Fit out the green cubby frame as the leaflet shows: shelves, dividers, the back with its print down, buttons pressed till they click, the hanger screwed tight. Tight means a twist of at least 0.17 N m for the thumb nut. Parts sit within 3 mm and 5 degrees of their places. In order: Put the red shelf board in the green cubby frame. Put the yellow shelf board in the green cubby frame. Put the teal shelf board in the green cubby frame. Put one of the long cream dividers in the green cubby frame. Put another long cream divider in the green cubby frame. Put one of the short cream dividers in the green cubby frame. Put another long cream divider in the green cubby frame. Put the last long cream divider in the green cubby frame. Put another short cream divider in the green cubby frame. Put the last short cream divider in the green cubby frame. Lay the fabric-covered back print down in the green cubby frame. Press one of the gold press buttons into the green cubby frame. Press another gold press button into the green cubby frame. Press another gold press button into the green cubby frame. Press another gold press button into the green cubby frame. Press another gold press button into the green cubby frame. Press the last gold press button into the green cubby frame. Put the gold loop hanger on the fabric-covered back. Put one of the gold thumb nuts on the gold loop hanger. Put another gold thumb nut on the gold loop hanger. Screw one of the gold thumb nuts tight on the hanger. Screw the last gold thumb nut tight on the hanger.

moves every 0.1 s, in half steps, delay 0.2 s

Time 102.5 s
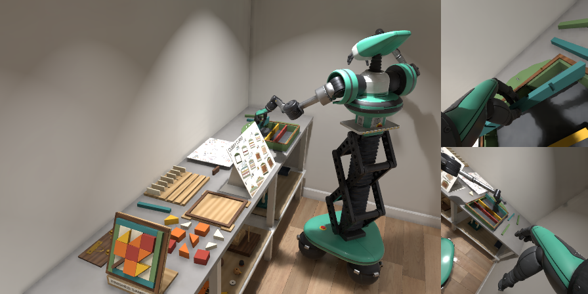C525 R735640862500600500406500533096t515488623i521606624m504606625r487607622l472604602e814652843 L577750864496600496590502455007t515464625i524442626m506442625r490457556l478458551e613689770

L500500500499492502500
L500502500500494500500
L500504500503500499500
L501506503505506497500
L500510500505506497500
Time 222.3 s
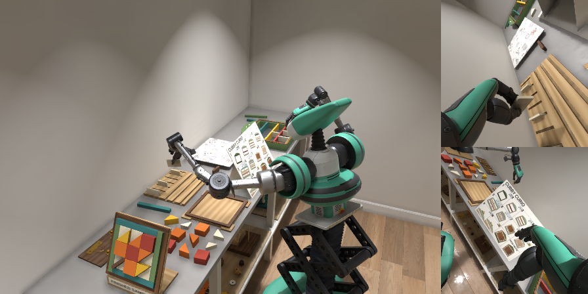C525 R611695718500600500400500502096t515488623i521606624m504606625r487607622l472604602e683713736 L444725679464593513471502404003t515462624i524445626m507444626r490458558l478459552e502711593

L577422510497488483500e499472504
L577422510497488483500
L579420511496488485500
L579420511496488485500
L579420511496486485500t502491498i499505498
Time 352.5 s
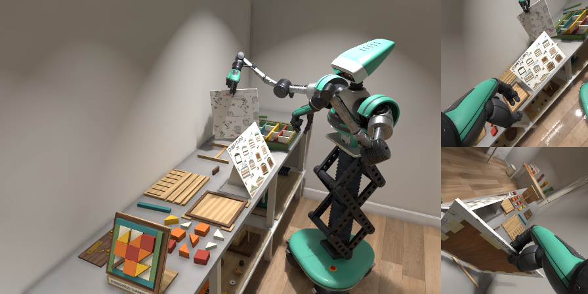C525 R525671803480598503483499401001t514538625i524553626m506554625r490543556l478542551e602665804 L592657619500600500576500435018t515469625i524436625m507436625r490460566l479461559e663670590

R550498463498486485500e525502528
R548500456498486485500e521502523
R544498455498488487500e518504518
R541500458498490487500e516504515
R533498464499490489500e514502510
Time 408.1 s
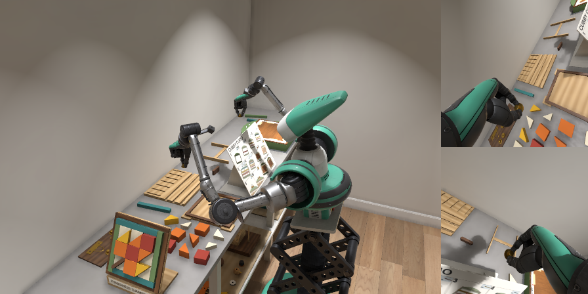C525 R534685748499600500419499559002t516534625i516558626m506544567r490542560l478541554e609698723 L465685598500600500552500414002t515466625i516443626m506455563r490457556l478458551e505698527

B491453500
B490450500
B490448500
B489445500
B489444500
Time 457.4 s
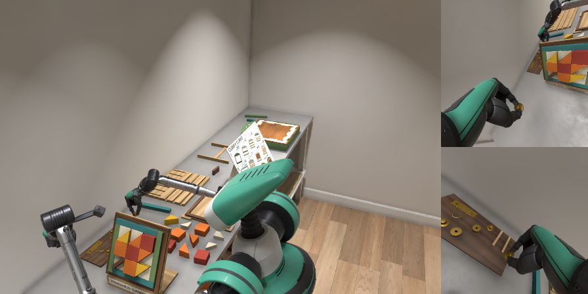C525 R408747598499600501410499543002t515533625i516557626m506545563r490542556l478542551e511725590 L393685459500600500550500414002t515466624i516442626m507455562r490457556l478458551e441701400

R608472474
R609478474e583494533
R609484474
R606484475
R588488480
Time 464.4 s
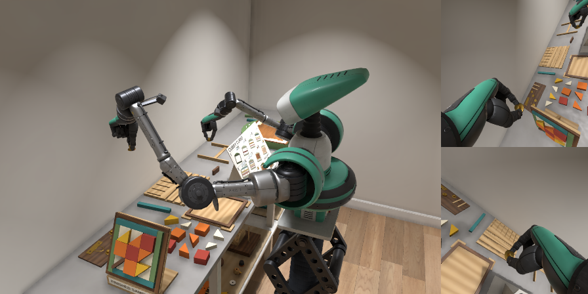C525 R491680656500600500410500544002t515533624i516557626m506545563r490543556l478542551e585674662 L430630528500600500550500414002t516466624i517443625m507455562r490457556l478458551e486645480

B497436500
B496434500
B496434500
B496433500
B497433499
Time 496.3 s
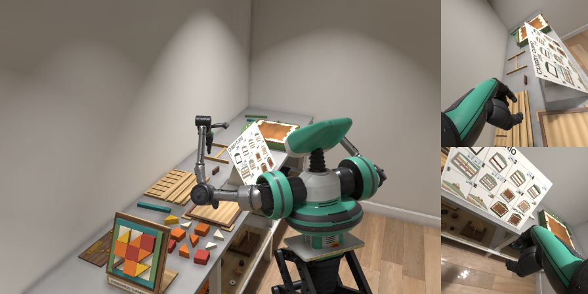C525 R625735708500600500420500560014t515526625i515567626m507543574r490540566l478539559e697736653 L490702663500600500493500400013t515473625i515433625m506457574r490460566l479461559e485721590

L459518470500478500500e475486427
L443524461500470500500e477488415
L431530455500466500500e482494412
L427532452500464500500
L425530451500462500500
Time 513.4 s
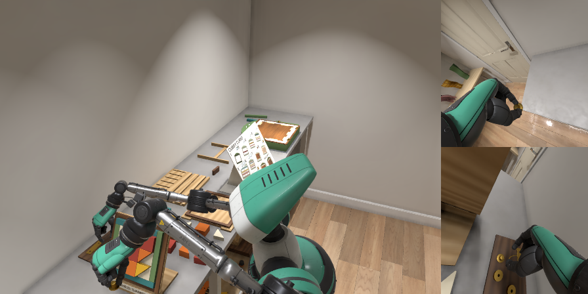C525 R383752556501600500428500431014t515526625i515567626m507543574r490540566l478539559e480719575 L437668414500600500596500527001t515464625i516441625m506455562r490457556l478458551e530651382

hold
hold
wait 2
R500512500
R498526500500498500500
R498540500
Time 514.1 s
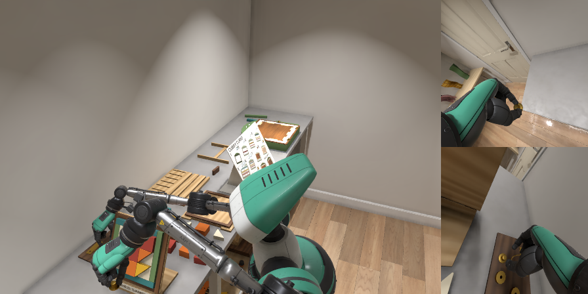C525 R383756556500600500427500431014t515526625i515567626m507543574r490540566l478539559e480722574 L437668414500600500596500527001t515464625i516441625m506455562r490457556l478458551e530651382

R498542500
R500538500
R500524500
R502512500
hold
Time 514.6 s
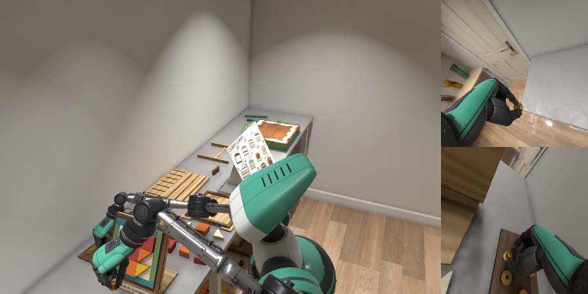C525 R382765556500600500428500431014t515526625i515567626m507543574r490540566l478539559e480725573 L437668414500600500596500527001t515464625i516441625m506455562r490457556l478458551e530651382

hold
Rt500504500i500496500
Rt500506500i501494500
Rt500506500i501494500
Rt500506500i501494500
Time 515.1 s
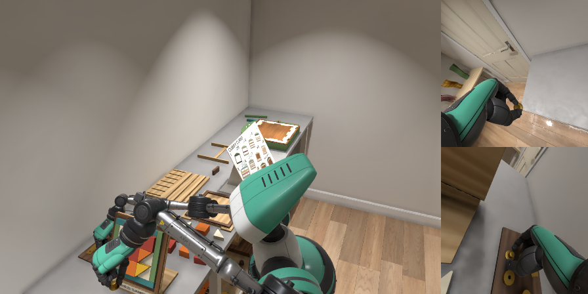C525 R382767556500600500428500431011t515528625i515565626m507543574r490540566l478539559e481725573 L437668414500600500596500527001t515464625i516441625m506455562r490457556l478458551e530651382

Rt499506500i500494500
R500500500t499506500i500494500
Rt500503499i500497499
Rt501508497i501493497r500500499
Rt502512496i502489496m500500497r500500497l501500498
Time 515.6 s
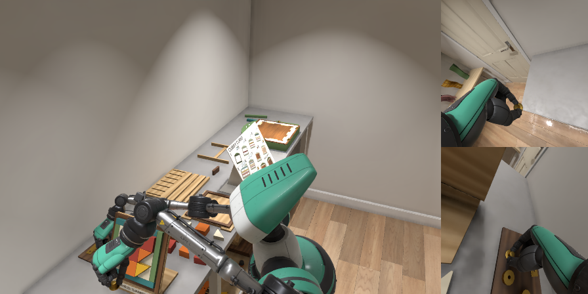C525 R383767556500600500428500431002t515534626i515559627m507543574r490540566l478539559e481725573 L437668414500600500596500527001t515464625i516441625m506455562r490457556l478458551e530651382

Rt501514495i502487495
Rm500500497r500500497l501501497
Rt501513496m500500497r500500497
Rm500500497r500500497l501500498
R500500500m500500497r500500497l500500498
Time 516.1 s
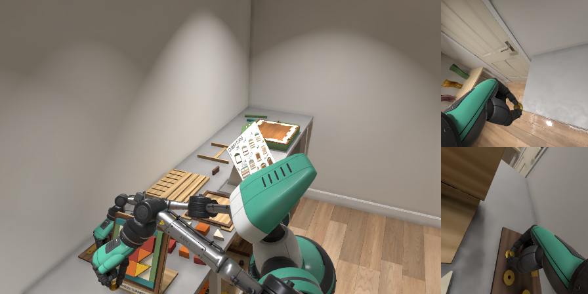C525 R382767556500600500428500431001t515535625i516558626m507543571r490540563l479540556e481725573 L437668414500600500596500527001t515464625i516441625m506455562r490457556l478458551e530651382

hold
Rm500500497r500501497l500500498
R500496500 L500504500500502500500
R500488500m500500497r500501498l500501498 L500512502500506500500
R502468500 L500528502500514500500
R506444500 L500546502500524500500
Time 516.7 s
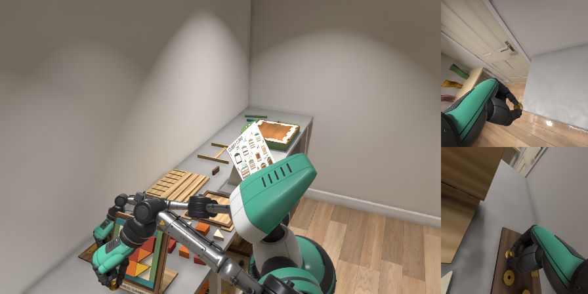C525 R382767556500600500428500431001t515535625i516558626m507544566r490541558l479540553e480725573 L437668414500600500596500526001t515464625i516441625m506455562r490457556l478458551e530651382

R516426501500502500500m500501498r500501499l500501499e509476525 L500556502500530500500
R534416504500504498500e522478541 L498560502502530500500
R552412509500506498500 L498552502502526500500
R568414510500506498500r499501499 L500538502500520500500
R578416510500508500500 L500520502500512502500
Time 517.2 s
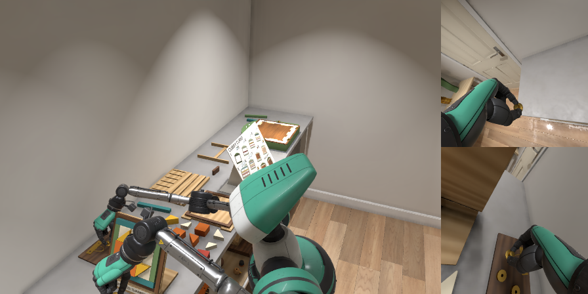C525 R385753557500600500427500432002t515535625i516558626m507545563r490542556l478542551e482721578 L437679415500600500600500507001t515464625i516441625m506455562r490457556l478458551e531658375

R582418511500508500500
R579416513498508498500
R578416510498508498500
R578416510498508498500
R578416508500508498500
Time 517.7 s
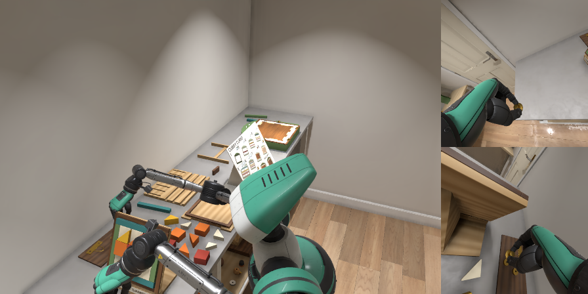C525 R404731559499600500423500437002t515535625i516558626m507545563r490543556l478542551e495718592 L437685415499600500600501497001t515464625i516441625m506455562r490457556l478458551e531661372

R574414502500508498500e531468524
R569412488500508498500
R564412472500508498500 L502500500
R557412457500508498500
R551410451500508498500
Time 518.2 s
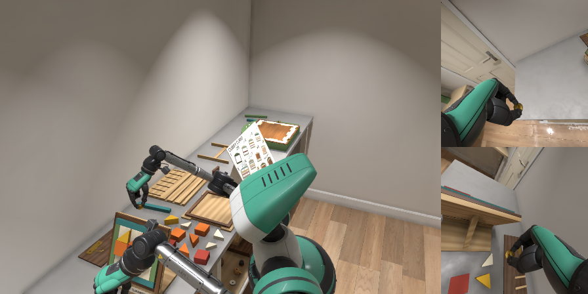C525 R423710560499600500418500443002t515535625i516558626m507545563r490543556l478542551e503711600 L437685415499600500600501497001t515464625i516441625m506455562r490457556l478458551e531661372

R551410447500508498500
R551412447500508500500e471452478
R553412447500508500500e483438483
R551412449500508500500e493426486
R549416451500508498500e501422484 Le500500500
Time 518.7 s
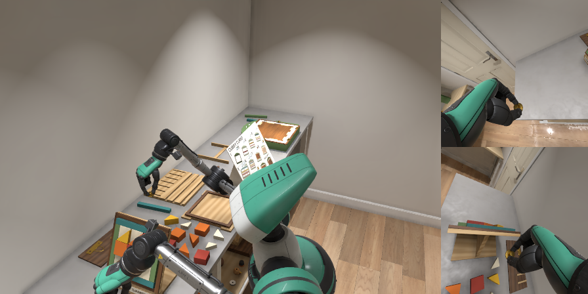C525 R436688548500600500414500449002t515535625i516558626m507545563r490543556l478542551e497703596 L437685415500600500600500497001t515464625i516441625m506455562r490457556l478458551e531661372

R540430458e507430486
R528450472498504500500e509448490
R515472485e504474494 Lt502490497
R506488494e504486498
hold
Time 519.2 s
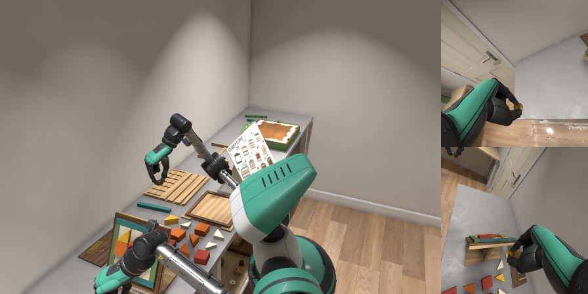C525 R447669537500600500411501454002t515535625i516558626m507545563r490543556l478542551e497686592 L437685415500600500600500497001t515464625i516441625m506455562r490457556l478458551e531661372

hold
hold
R502498500
hold
hold
hold
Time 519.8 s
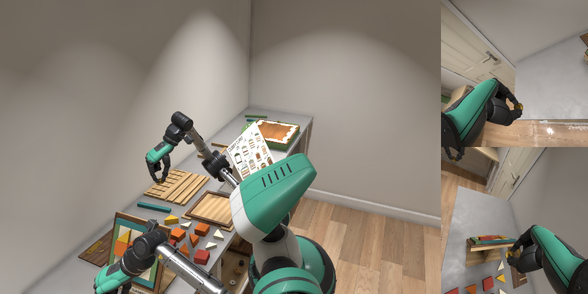C525 R448667536500600500411500454002t515535625i516558626m507545563r490543556l478542551e498684592 L437685415500600500600500497001t516464625i516441625m506455562r490457556l478458551e531661372

hold
L502498498 B499499500
B498495499
R502498500 L502498500 B495490498
B492484496
B488478495
B486472493
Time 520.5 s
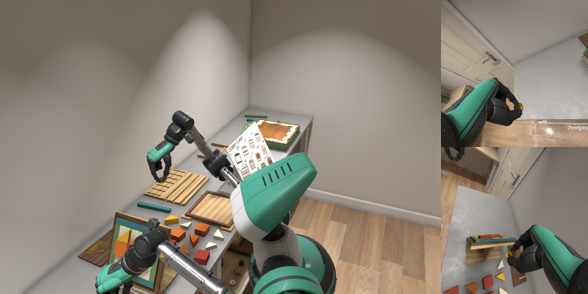C525 R449667538500600500411500454002t515535625i516558626m507545563r490543556l478542551e499684594 L437685418500600500600500497001t516464625i516441625m506455562r490457556l478458551e531661374

B483467492
Lt500490497i502512496 B481463491
B478459491
B476455490
B475452489
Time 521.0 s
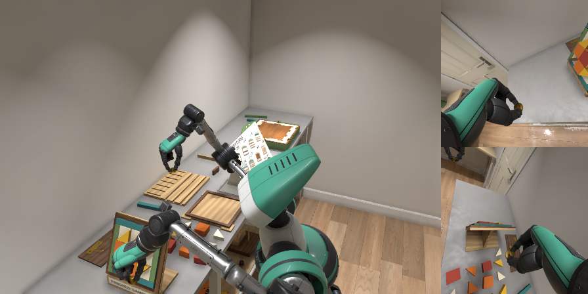C525 R458667558500600500410500457002t515535625i516558626m507545563r490543556l478542551e508684611 L443685438500600500600500494001t516464625i516441625m506455562r490457556l478458551e535661389

B474449488
B473448487
B472446487
B472446487
B472446488
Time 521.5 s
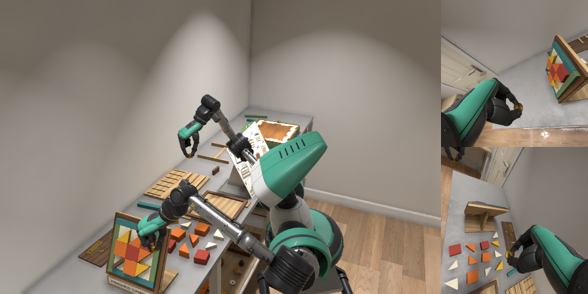C525 R473667589500600500408500461002t515535625i516558626m507545563r490543556l478542551e525684638 L453685469500600500599500490001t516464625i516441625m506455562r490457556l478458551e543661416

B472448488
B473449488
B474451488
B476454489
B478458490
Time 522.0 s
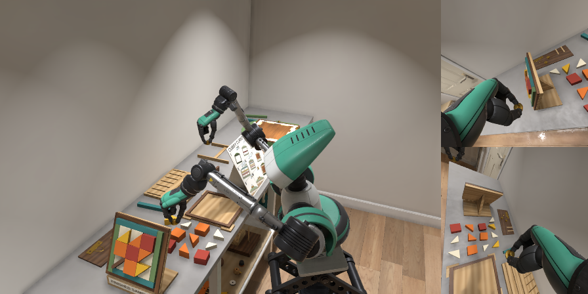C525 R490667620500600499406500465002t515535625i516558626m507545563r490543556l478542551e544684667 L465685501499600500599501486001t516464625i516441625m506455562r490457556l478458551e553661445

B480462491
B482466492
B485471493
B488476494
B490481495
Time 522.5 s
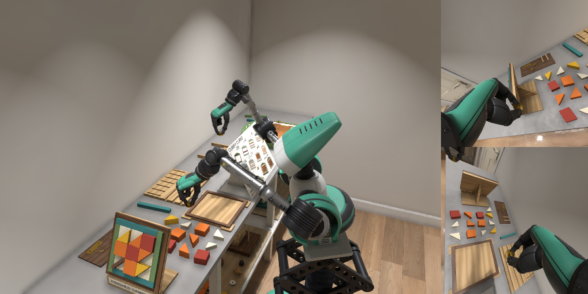C525 R504667643500600499405500468002t515535625i516558626m507545563r490543556l478542551e560684689 L475685525499600500598501482001t516464625i516441625m506455562r490457556l478458551e561661466

L498502496 B493487497
B497493499
B499496499
B498494498
B496489497
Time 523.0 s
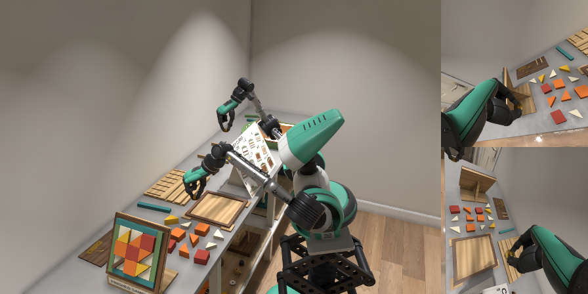C525 R509667651500600499405500469002t515535625i516558626m507545563r490543556l478542551e567684698 L479685534499600500598501481001t516464625i516441625m506455562r490457556l478458551e564661475

B494482496
B492475494
B490469493
B488464492
B487459491
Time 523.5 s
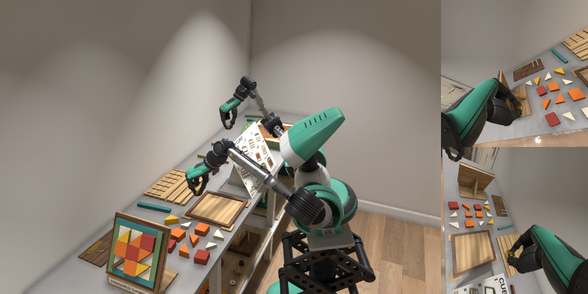C525 R514667660500600500405500470002t515535625i516558626m507545563r490543556l478542551e571684706 L481685544500600500598501480001t516464625i516441625m506455562r490457556l478458551e566661483

B485454489
B484450488
B483447488
B482445488
B481443487
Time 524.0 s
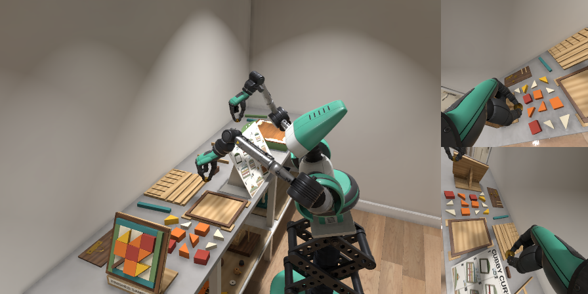C525 R526667686500600500403500474002t515535625i516558626m507545563r490543556l478542551e585684728 L490685570500600500597500476001t516464625i516441625m506455562r490457556l478458551e572661505

B481442486
B481441486
B481441486
B481442487
B482445487
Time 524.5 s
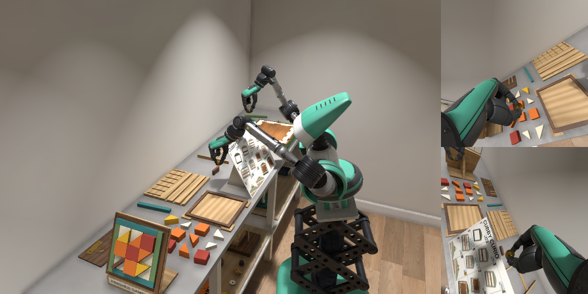C525 R544667718500600500402500478002t515535625i516558626m507545563r490543556l478542551e604684757 L502685604500600500596500472001t516464625i516441625m506455562r490457556l478458551e581661535

B483447488
B484450488
Rt502513496i502488496 B485454490
B486459490
B488464492
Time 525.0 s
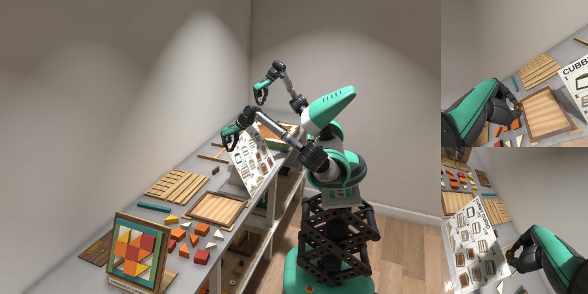C525 R561667747500600499402500483002t515535625i516558626m507545563r490543556l478542551e624684784 L515685636500600500595500468001t516464625i516441625m506455562r490457556l478458551e591661563

B490469493
B492475494
B494481495
B496487497
hold
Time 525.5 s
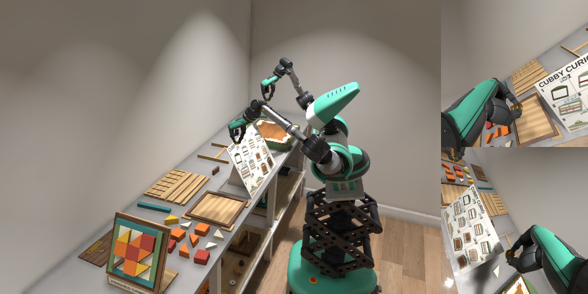C525 R573667765500600499401500485002t515535625i516558626m507545563r490543556l478542551e637684800 L523685654499600500594501465001t516464625i516441625m506455562r490457556l478458551e598661581

B499496499
B499492498
B498484496
B497477495
B495470493
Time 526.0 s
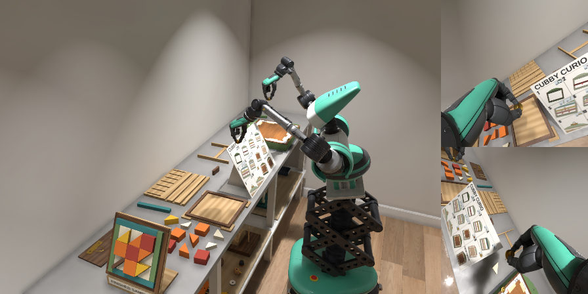C525 R575667768500600500401500486002t515535625i516558626m507545563r490543556l478542551e640684805 L524685657500600501593500464001t516464625i516441625m506455562r490457556l478458551e599661586

B494464492
B494458490
B493452489
B492447488
B491443487
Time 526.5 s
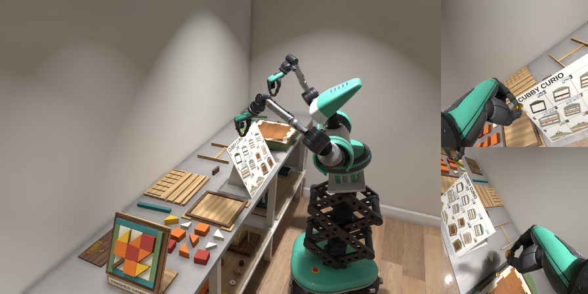C525 R585667787500600500401500489002t515535625i516558626m507545563r490543556l478542551e650684820 L531685678500600501592501462001t516464625i516441625m506455562r490457556l478458551e603661602

B491440486
B490438486
B490437486
B490436485
B490437485
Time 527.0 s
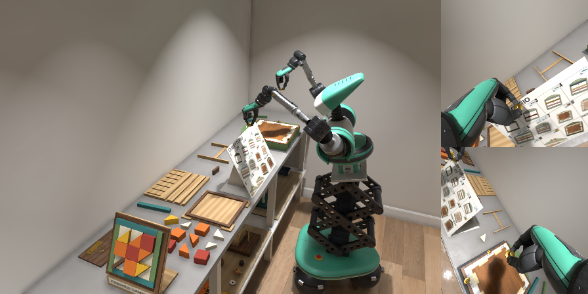C525 R603667819500600500400500493002t515535625i516558626m507545563r490543556l478542551e669684847 L544685713500600500591500457001t516464625i516441625m506455562r490457556l478458551e612661632

B491438486
B491440487
B491443487
B492448487
B493453489
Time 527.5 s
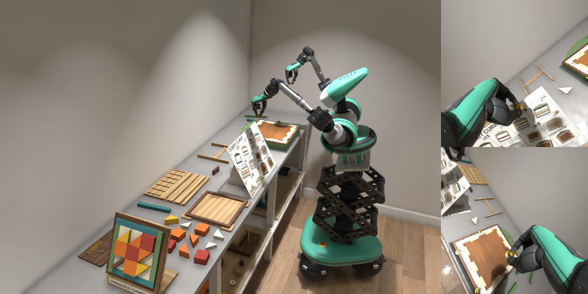C525 R623667851500600499400500498002t515535625i516558626m507545563r490543556l478542551e691684876 L559685748500600500588500453001t516464625i516441625m506455562r490457556l478458551e623661664

B494458491
B494463492
B496470493
B497477494
B498485496
